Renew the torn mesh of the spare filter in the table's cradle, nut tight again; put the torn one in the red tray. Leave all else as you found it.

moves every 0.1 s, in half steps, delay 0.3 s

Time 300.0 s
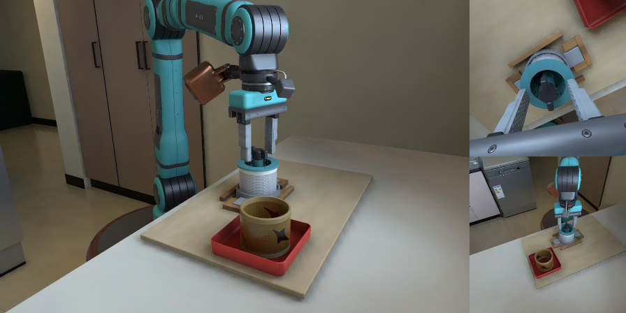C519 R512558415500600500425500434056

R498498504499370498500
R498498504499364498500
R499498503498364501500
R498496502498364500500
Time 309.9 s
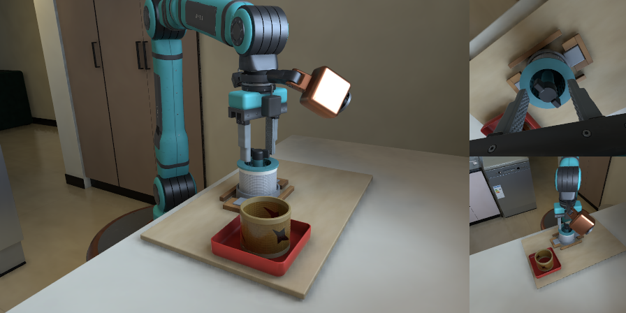C519 R512558415500600499563501578056

R499498502502370499500
R498496502500368500500
R500498502500368500500
R499496502500368500500
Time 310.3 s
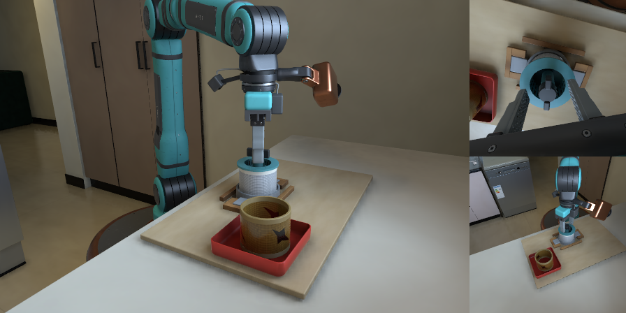C519 R512558415500600500489500599056

R499498502502370501500
R499498502500394500500
R500498503500436500500
hold
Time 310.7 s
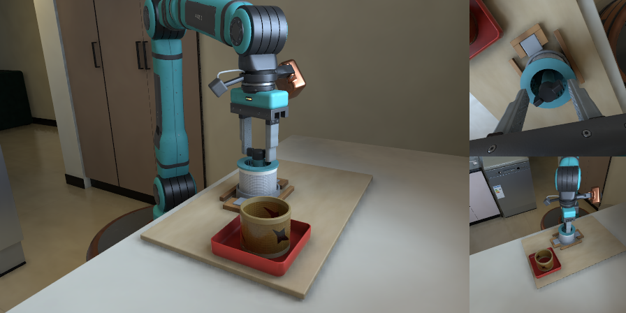C519 R512558415501600500427501568056

hold
hold
hold
R499496503500500500481
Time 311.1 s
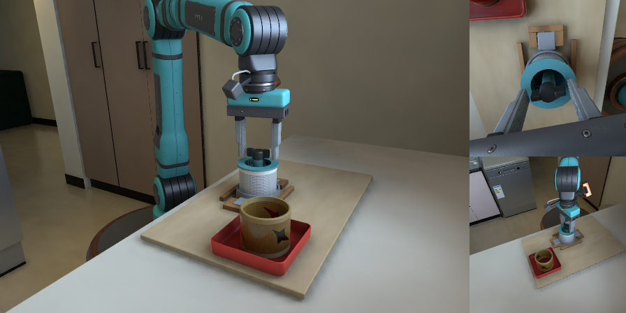C519 R512559415501600500407501536056

hold
hold
hold
R499498503498524501500
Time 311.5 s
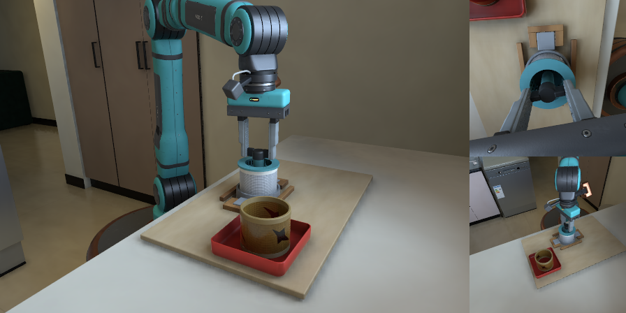C519 R512559415500600500407500536045

R499498503500566500490
R499498503500606500500
R499498503500626500500
R500498503500632500500
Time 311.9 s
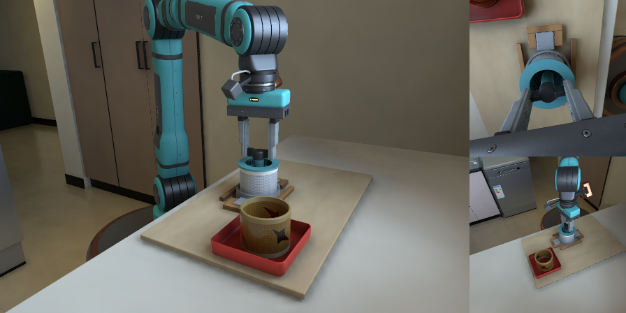C519 R512559415500600500413500549045

R497498503500632500500
R498498504500632500500
R499498504500632500500
R500498504500632500500
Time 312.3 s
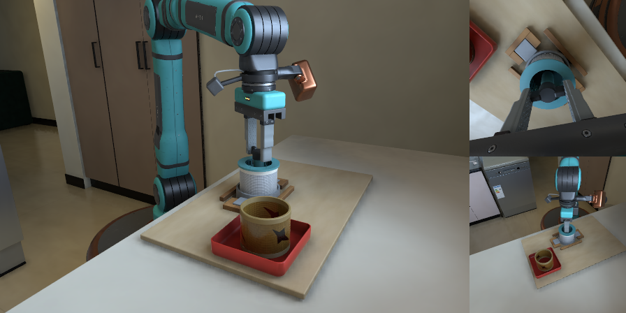C519 R512559415500600500472500596045

R498498502500632500500
R499498503500632500500
R499498503500632500500
R500498503500632500500
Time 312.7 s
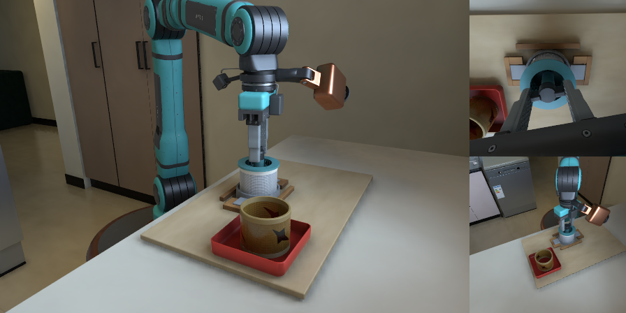C519 R512559415500600500550500587045

R500498503500632500500
R499498502500634500500
R500498502500634498500
R500498502500632498500
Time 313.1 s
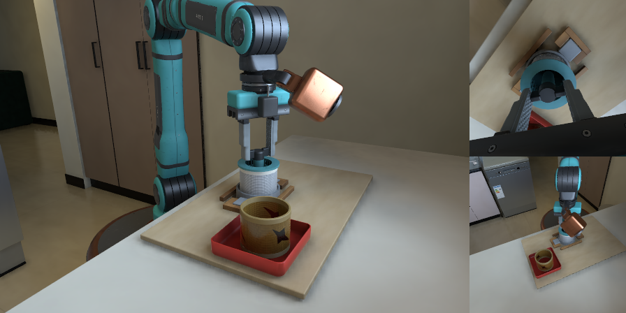C519 R512559415500600500594500534045

R500498502500632498500
R501498502500632500500
R499498503500632500500
R500498503500618500500
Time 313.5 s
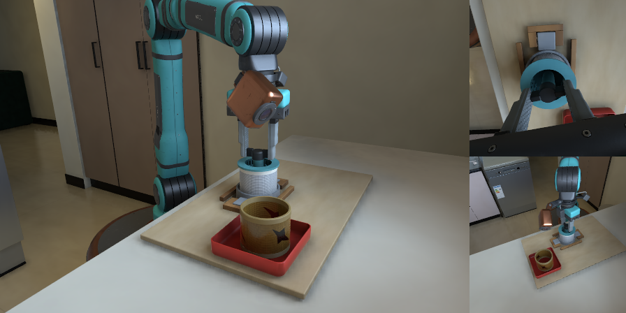C519 R512559415500600500584500446045

R501498503498594499500
R499498502498562499500
hold
hold
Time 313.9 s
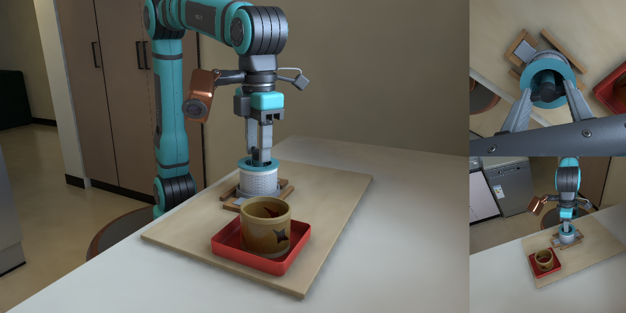C519 R512559415500600500535500406045

hold
hold
R500498502498506500517
hold
hold
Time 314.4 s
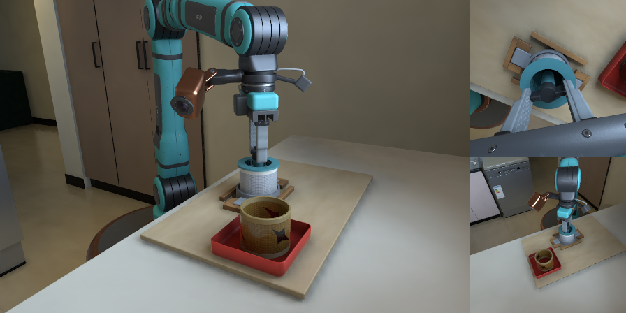C519 R512559415500600500517500402045

hold
R500486502500500500500
R500468502
R497448508491500495500
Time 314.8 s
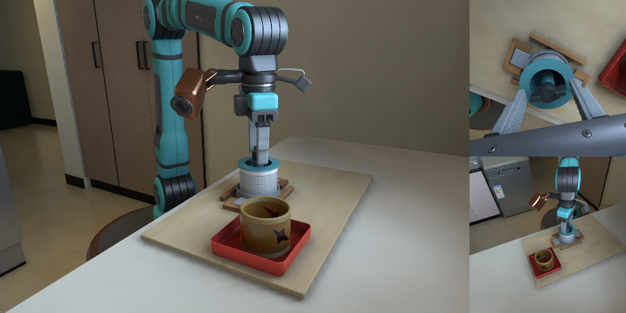C519 R512559415500600500515500401062

R491434519476500486500
R483428532459500478518
R479430538445500471500
R479434541438500468500
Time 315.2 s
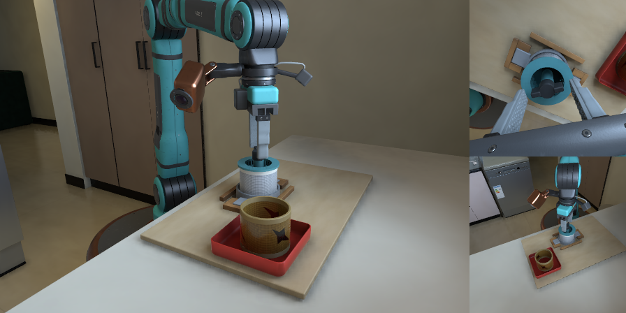C519 R512554415502600497515497401062

R479440544435500467500
R476444549436500468500
R473448552440500470500
R473456551449500473500
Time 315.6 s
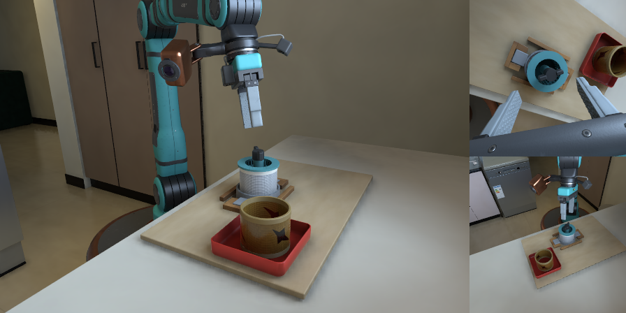C519 R509542421518592467512464407080

R475466546462500479500
R482480533476500487500
R489490518
hold
